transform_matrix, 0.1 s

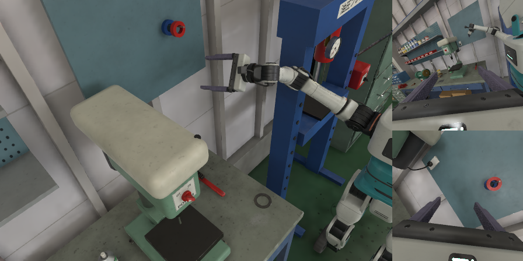R 448 -717 1469, 25 -94 -23, -65 -34 68, 106. L 362 350 1336, 37 -93 -7, -91 -35 -23, 128. Camera 1128 3 2107, -46 -56 -69, -71 70 -10
right matrix: 0.713 -0.654 0.251 0.448 0.020 -0.340 -0.940 -0.717 0.700 0.676 -0.230 1.469; gripper: 0.106
left matrix: -0.185 -0.910 0.372 0.362 -0.148 -0.348 -0.926 0.350 0.971 -0.226 -0.070 1.336; gripper: 0.128

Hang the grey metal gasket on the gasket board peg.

right matrix: 0.705 -0.670 0.233 0.451 -0.086 -0.408 -0.909 -0.694 0.704 0.621 -0.345 1.419
left matrix: -0.185 -0.910 0.372 0.362 -0.148 -0.348 -0.926 0.350 0.972 -0.227 -0.070 1.336
